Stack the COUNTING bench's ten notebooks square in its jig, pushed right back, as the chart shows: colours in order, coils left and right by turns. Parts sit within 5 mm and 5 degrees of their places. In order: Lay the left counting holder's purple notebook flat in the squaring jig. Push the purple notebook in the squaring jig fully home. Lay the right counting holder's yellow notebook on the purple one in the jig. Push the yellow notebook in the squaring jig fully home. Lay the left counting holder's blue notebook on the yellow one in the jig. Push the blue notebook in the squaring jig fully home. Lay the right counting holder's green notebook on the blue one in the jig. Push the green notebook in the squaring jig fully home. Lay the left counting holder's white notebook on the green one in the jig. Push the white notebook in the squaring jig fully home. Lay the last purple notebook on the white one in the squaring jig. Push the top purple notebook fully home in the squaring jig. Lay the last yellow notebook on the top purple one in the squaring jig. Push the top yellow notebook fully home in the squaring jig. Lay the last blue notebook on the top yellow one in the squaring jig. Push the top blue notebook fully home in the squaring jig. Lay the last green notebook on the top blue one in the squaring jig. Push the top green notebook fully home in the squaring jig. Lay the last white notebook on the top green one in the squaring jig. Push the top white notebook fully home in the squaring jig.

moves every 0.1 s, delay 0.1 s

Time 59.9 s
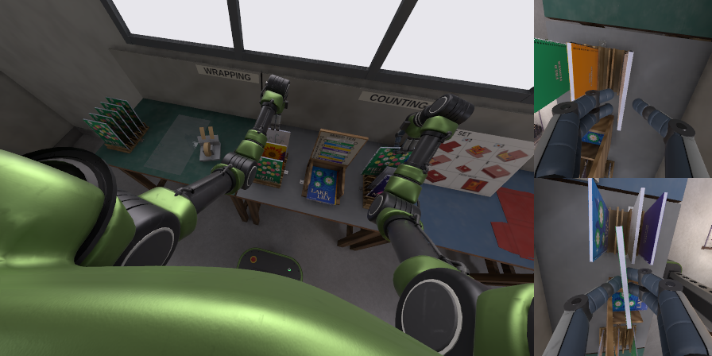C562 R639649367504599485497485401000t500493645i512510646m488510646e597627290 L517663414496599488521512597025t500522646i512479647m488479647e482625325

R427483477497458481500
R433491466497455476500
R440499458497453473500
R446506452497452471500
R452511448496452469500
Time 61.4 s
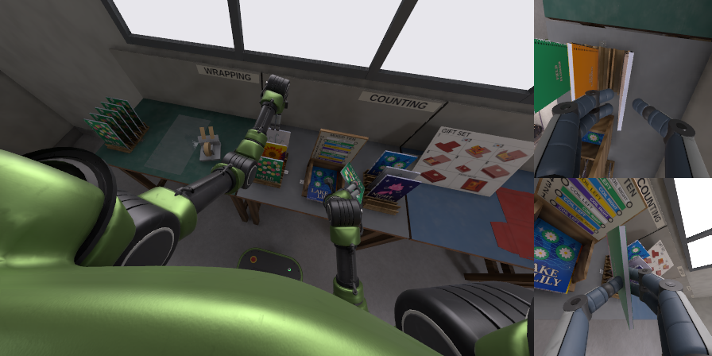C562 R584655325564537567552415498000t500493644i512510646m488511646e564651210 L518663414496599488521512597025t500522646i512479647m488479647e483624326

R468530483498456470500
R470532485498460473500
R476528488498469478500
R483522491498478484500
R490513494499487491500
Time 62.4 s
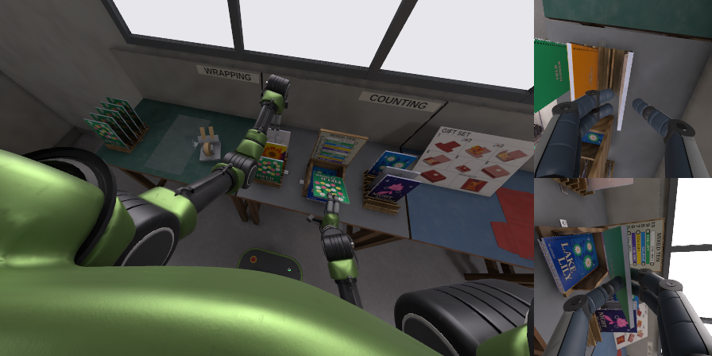C562 R570669319524521595506402520000t500494644i512511647m488511647e569640184 L518663414496599488521512597025t500522646i512479647m488479647e483624326

hold
hold
R500500499
hold
R501500499
Rt500524486i500473484m500473485
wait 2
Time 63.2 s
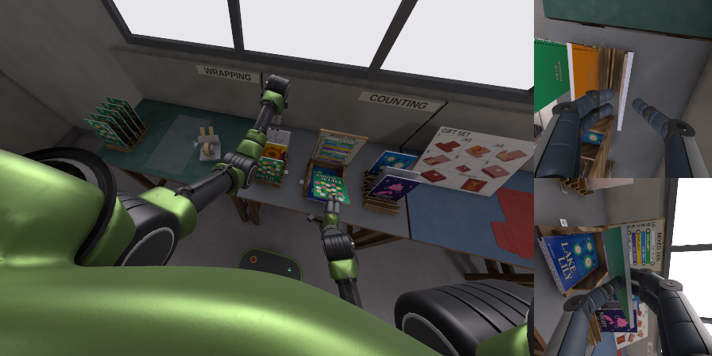C562 R570669319524521595506402520000t500494644i512511647m488511647e569640184 L518663414496599488521512597025t500522646i512479647m488479647e483624326

R499499499
hold
R499502500
R500509500
R500522501
R501537501
R501550504499500500500
R502558506497500500500
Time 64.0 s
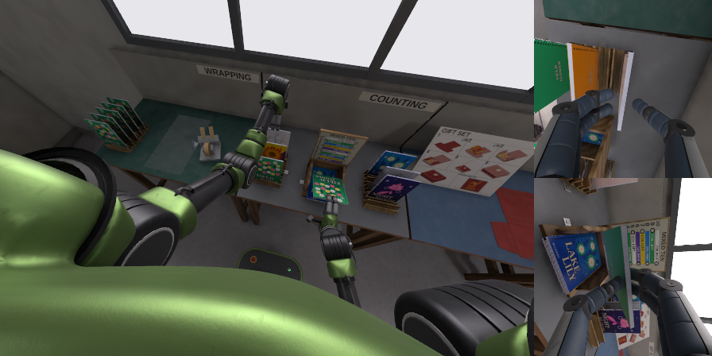C562 R571675320525521595506402520000t500494644i512511647m488511647e568640185 L518663414496599488521512597025t500522646i512479647m488479647e483624326

R504559510495500501500
R506557514492500502500t500523487i500472483
R507552516489500503500
R507546517487500503500
R506537515488500503500t500525485i500474485
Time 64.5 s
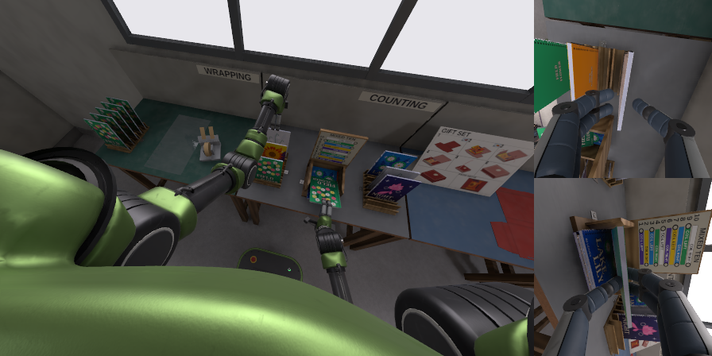C562 R573697324524528593507404527000t500492644i512509646m488510646e564645193 L518663414496599488521512597025t500522646i512479647m488479647e483624326

R505526512490500503500
R503516507t500528484i500476487m500477487
R501508504496500501500
Rt500529483i500478488m500478488
hold
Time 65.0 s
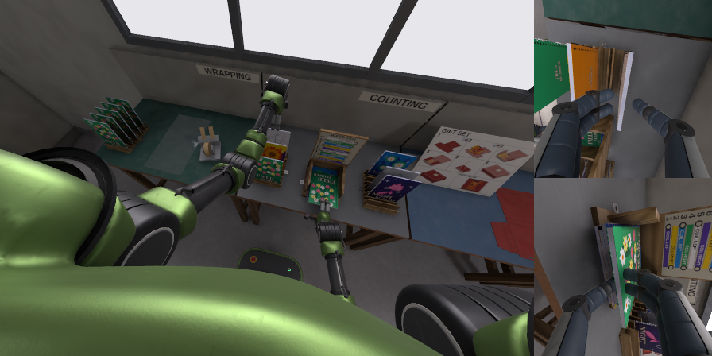C562 R574708328523540589510408538001t500490646i512507644m488507645e562649201 L518663414496599488521512597025t500522646i512479647m488479647e483624326

hold
R501505501t500524487i500483492m500484492 L499509499499500499500t500496500i500504500m500504500
R502509503499500500500t500508497i500494498m500494498 L499518499t500495500i500505500m500505500
R502512504t500499500i500501500m500501500 L498524499t500495500i500505500m500505500
R501511503t500498500i500502500m500502500 L498523499499500499500t500495500i500505500m500505500
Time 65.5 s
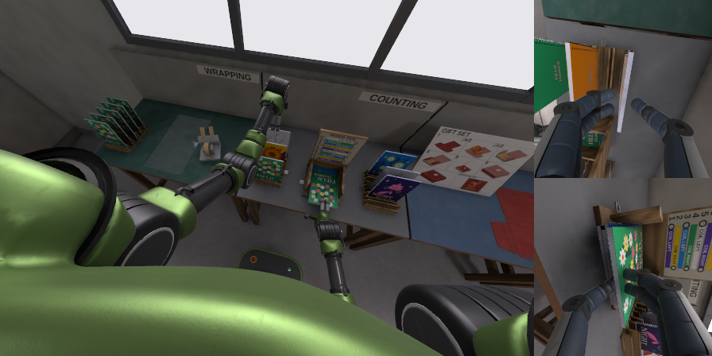C562 R575709329523540589510408539002t500489646i512507645m488507645e561649203 L518665414497599488521513597020t500519646i512482647m488482647e482624326

R499508499t500498499i500504500m500504500 L498517498t500495500i500505500m500505500
R497505494t500498499i500504500m500505500 L499511498t500495500i500505500m500505500
R493501488t500493499i500509501m500509501 L499507498t500495500i500505500m500505500
R488498483i500508501 L499504498t500495500i500505500m500505500
R484493483t500496500i500506502m500505502 L500503499t500495500i500505500m500506500
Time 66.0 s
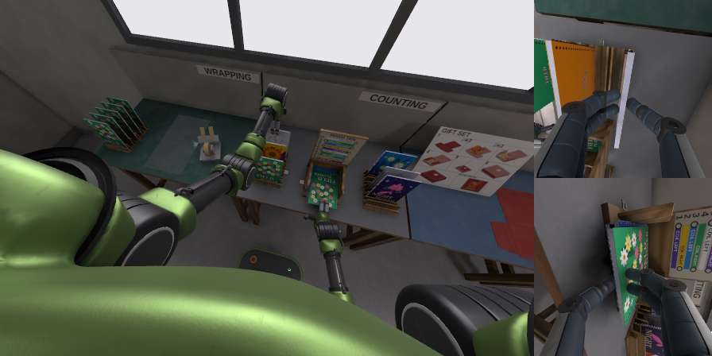C562 R574713328523541588510409540012t500484646i512513645m488513645e562649203 L517672414498599487521514597006t500512646i512489647m488488647e482626325

R483488488m500503501 L500502499t500498499i500501499m500502499
R489487500 Lt500487493i500509495m500510495
R496489511 L499499499t500477486i500518491m500519490
R503493521 L499491499t500470480i500524487m500525486
R506496525 L499480499
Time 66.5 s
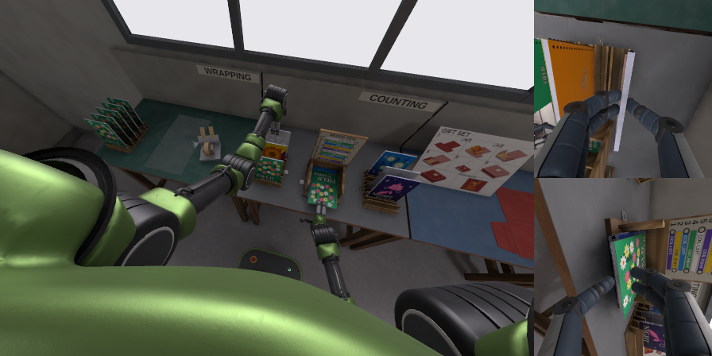C562 R570709326523541588510409540022t500480646i512519647m488519646e565648201 L517673414498599487521514597001t500509645i512491646m488490647e482626325

R506498523 L499466500t500472482
R504499517 L499456500
R502499510 L499455499
L499461499
L500475499
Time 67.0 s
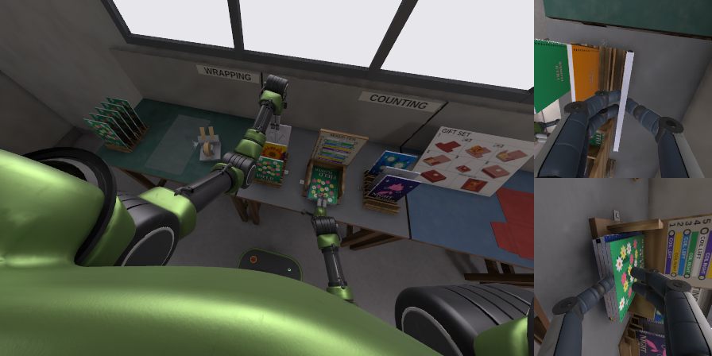C562 R571709333523541588510409540022t500480646i512519647m488519646e563650207 L517662414498599487521513597000t500508644i512491646m488490646e482624326

L500486500
hold
Rt500501500
hold
Lt500474483i500524487m500525486
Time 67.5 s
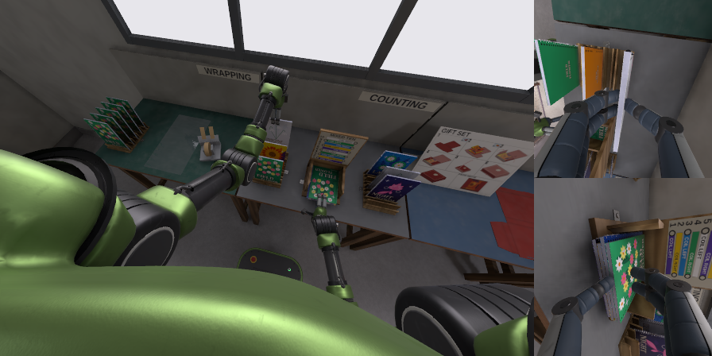C562 R572709334523542588510409541023t500479646i512519647m488519646e563651208 L517656414498599487521513597000t500508644i512491646m488490646e483622328

Rt500501500
Rt500502500
L500500500
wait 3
R500497500t500498499i500504500m500504500 L499495500498498496500
R498494496502499500500t500497499 L497488500496497491500
R497484493502495499500t500497500 L495476500491493481500
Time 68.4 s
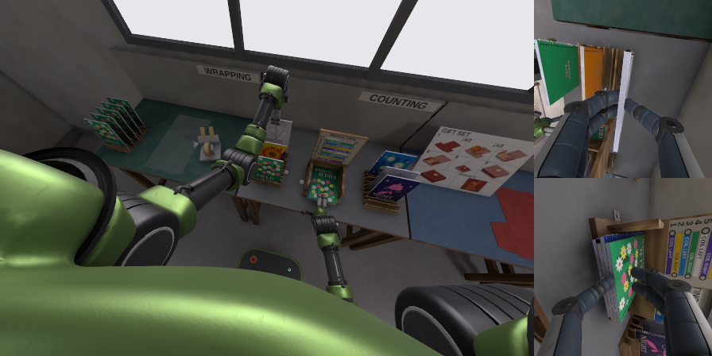C562 R572709334523542588510409541023t500479646i512519647m488519646e563651208 L517656414498599486521514597000t500508644i512491646m488490646e483622328

R495473491504489498500t500498500 L492464500486490472500
R494456498506479497500 L489453498481488463500
R495443507509470496500 L487446496476486457500
R498432518513463495500 L485447489472486455500
R501427524516458494500 L484452482467488455500t500474485i500525487m500526486
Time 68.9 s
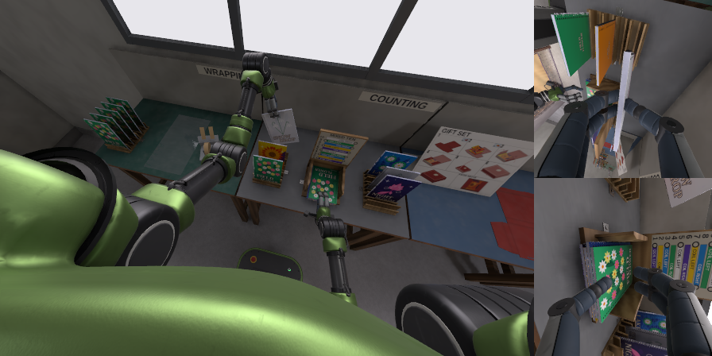C562 R570697333508537593502407537030t500476645i512523647m488523646e560649202 L516643414536589471515525596000t500508644i512491646m488490646e473619334

R505424522521454493500 L486466468463492459500
R508424513526452492500 L490481455459496464500
R509426497532453492500 L499500442457501471500
R507429482536455492500 L507515433456505477500
R501436473538460494500 L515528428457508482500
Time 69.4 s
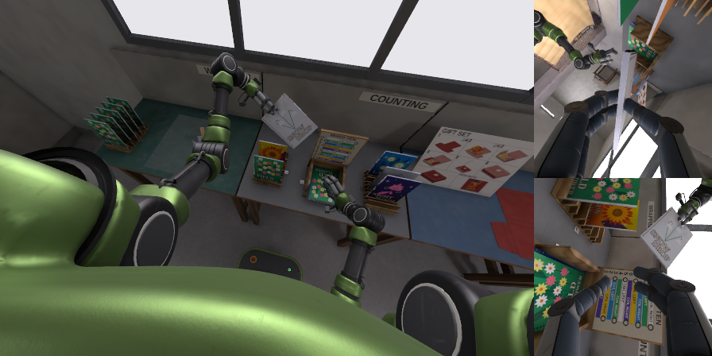C562 R570669340455514588480402505030t500476645i512523647m488523646e553652215 L513630401575538446526558577000t500508644i512491646m488490647e461621334

R494445471536465495500 L519536427459510485500
R490459477530473497500 L521538432463510487500
R489473485522481498500 L519537439468509489500
R491485492513489499500 L515529453475507492500
L510521466483505495500
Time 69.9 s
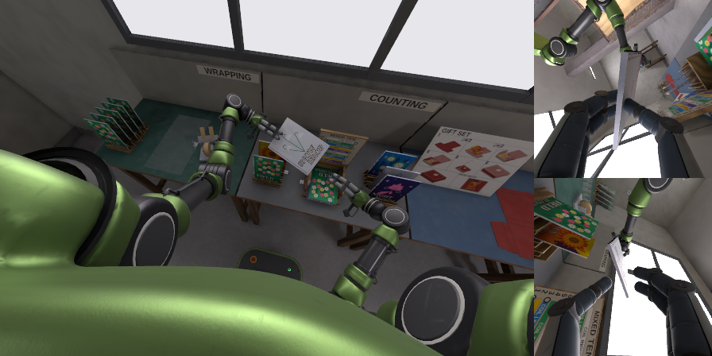C562 R568648331421485559483412455030t500476645i512523647m488523646e554654224 L519641375571489431547581535000t500508644i512491646m488490647e462634321

L506511480490503497500
hold
hold
L500500498t500476485i500526485m500527484
hold
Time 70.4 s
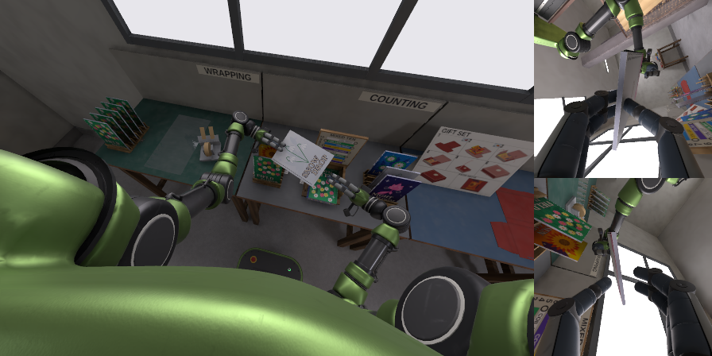C562 R566646330418482555485415450030t500476645i512523647m488523646e554654225 L522646366567475430552583520000t500507644i512490647m488490647e463637316

hold
hold
Lt500476487
L499499498
hold
hold
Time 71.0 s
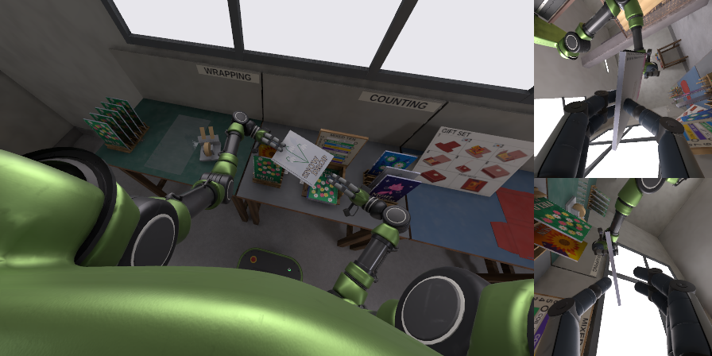C562 R566646330418482555485415450030t500476645i512523647m488523646e554654225 L522647366567475430552583520000t500507643i512490646m488490647e463637316

hold
R493502507502498501500t500503500i500495500m500496500
R485504516503497501500t500504500m500495500
R479505521504497501500i500494500
R478504521503497501500t500504501i500494500m500495500 L500499499
R481502517t500504501i500494500m500495500
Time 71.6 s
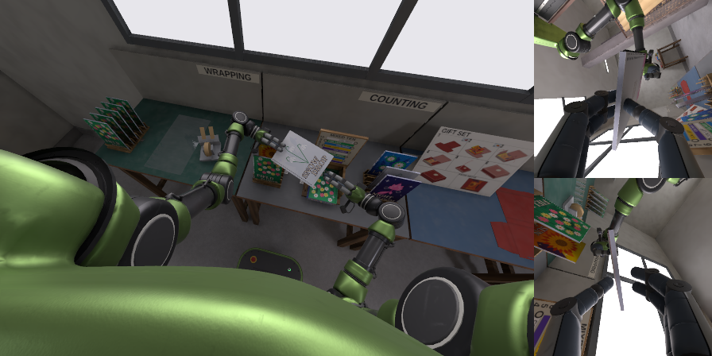C562 R563647334417480552487416447023t500479645i512518647m488519646e556654226 L522647366567475430552583520000t500507643i512490646m488490647e463637316

R485501512t500504500i500494500m500495500 Lt500477488
R490500508t500506500i500494500m500495500
R493500504t500506500i500494500m500495500
Rt500505500i500494500m500495500
Rt500506500i500494500m500495500
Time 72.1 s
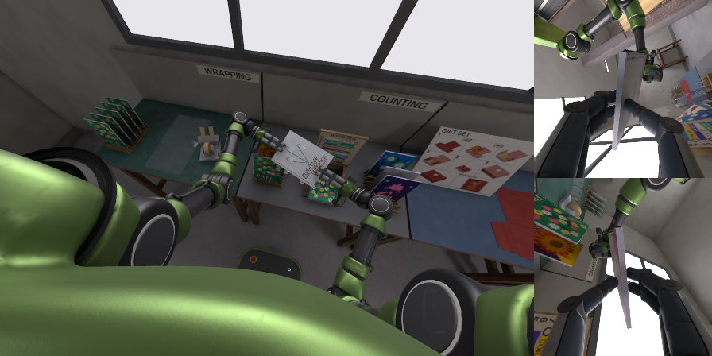C562 R557648339416479551488417446008t500486646i512510647m488512647e558654227 L522646366567475430552583520000t500507643i512490646m488490647e463637316

Rt500501500i500499499m500495500
Rt500502499i500497498m500499499
Rt500513493i500488494m500491495 Li500527484m500528483
Rt500524486i500479490m500483491
Rt500531480i500473485m500476487 Lt500483492i500521489m500522488
Rt500529482 Lt500494498i500507497m500508497
Lt500501500i500499500m500499500
Lt500502500i500498500m500498500
Lt500503500i500497500m500497500
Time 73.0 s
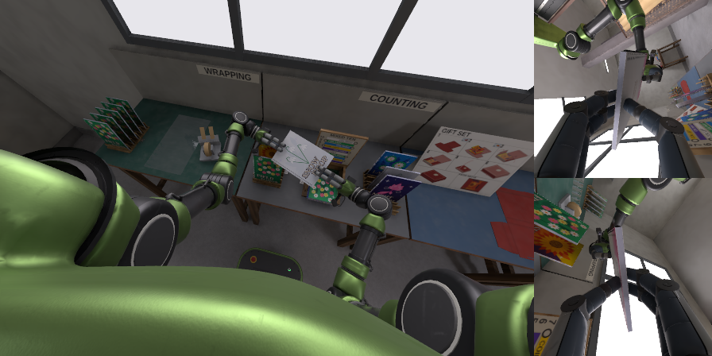C562 R557648339416479551488417446000t500491644i512508647m488508646e558654227 L522646366567475430552583520003t500509644i512489647m488488648e463638316

Lt500504499i500496499m500496499
Lt500511500i500491499m500491499
Lt500513501i500493500m500493499
Lt500512502m500495500
Lt500505501
Lt500500501i500499500
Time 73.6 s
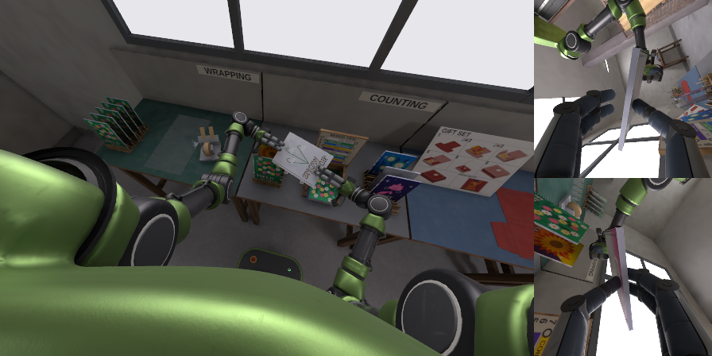C562 R557648339416479551488417446000t500491644i512508647m488508646e558654227 L522646366567474430553583520025t500523645i512481646m488480646e463637316

L499499500t500498500
R500499498 L497499501t500498500
R503498496499501500500 L494499503
R508497493496503500500 L490498507501500500500
R514495488489507499500 L483495514504501503500
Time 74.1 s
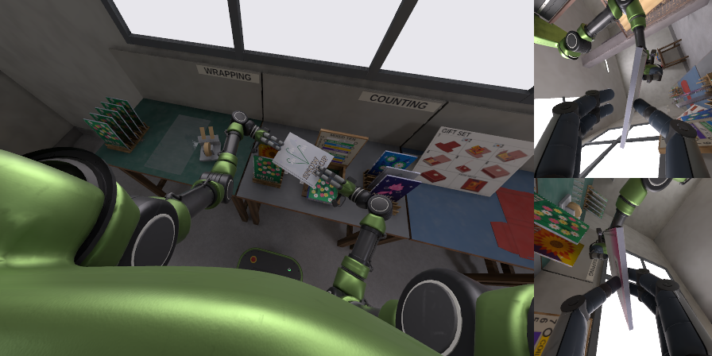C562 R557648339417479551488416447000t500491644i512508647m488508646e558654227 L521646367567474430553583520026t500523645i512480646m488480647e463637316

R519493484481512497500 L478491522510503506500
R520491482473519496500 L477487527519505512500t500499500
R518492483467526496500 L480485530528507517500t500498500
R512497487465532498500t500527485i500473485m500475486 L487488528536508523500t500499500
R506503489468538500500 L493493525541509526500
